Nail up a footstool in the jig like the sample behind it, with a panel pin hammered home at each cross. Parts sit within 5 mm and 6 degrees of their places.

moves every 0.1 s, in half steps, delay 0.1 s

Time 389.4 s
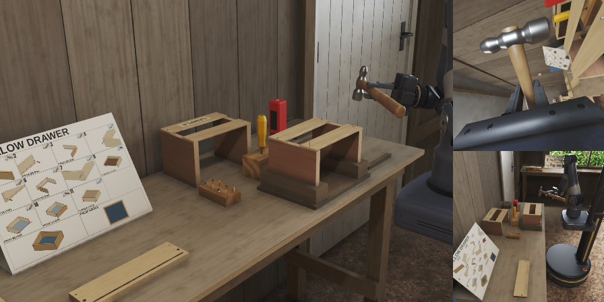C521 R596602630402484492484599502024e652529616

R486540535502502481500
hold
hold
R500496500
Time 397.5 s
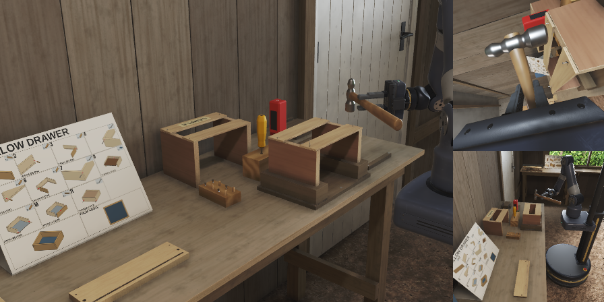C521 R592615641401505491504600505023e649531621

R413510468516492476500
R421512471516492476500
R426512474516492476500
R433514477516492476500
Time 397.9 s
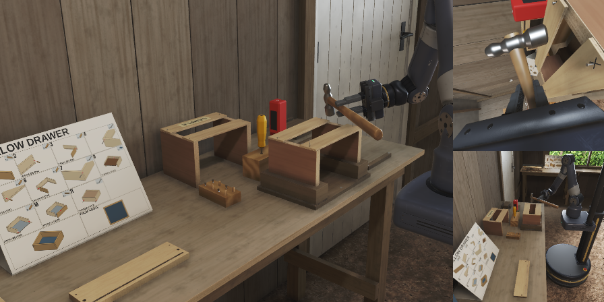C521 R576618635403522487520597514023e641527613

R439514480518490475500
R449516482518490475500
R459516485516492476500
R468516489516492476500
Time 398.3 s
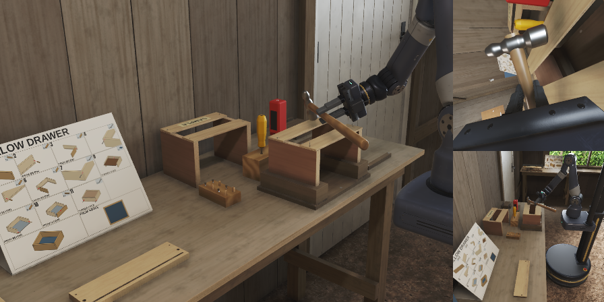C521 R563622631410542484536589527023e635524603

R481514493516492476500
R490512498516492476500
R500510500516492476500
R507506503516492476500
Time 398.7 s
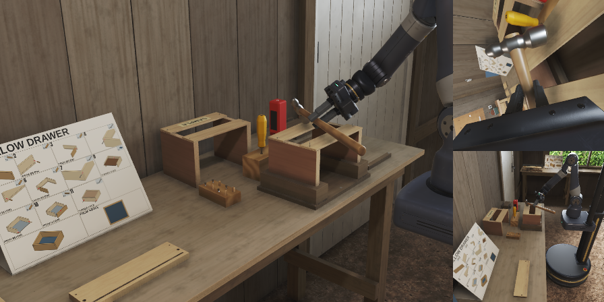C521 R559626629423561484552576540023e633523596

R513506506516492476500
R512506508516492476500
R511506505516490476500
R511506505516490476500
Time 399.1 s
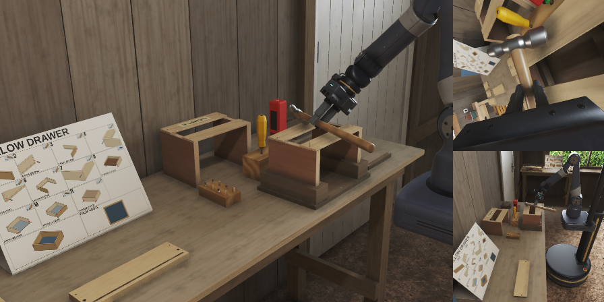C521 R561628630435575487561562550023e634522593

R511506505516492476500
R511506505516494476500
R511506505516492476500
R510506507514492476500
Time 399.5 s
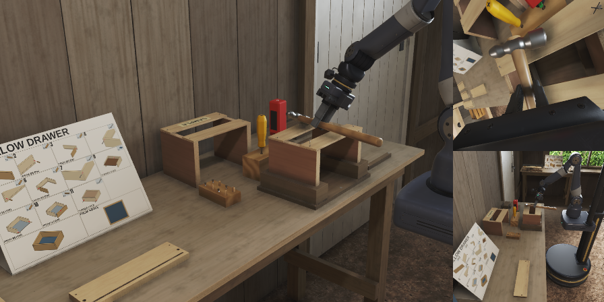C521 R563630631450587493567543561023e634521590

R512508508514492476500
R510508507514492476500
R511508505514492476500
R510506507514492476500
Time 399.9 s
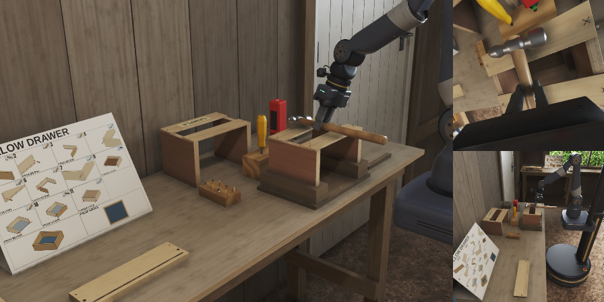C521 R564632633468595501569523569023e632521589

R510506507512492475500
R508506506511492477500
R505508503
R502508501502498496500
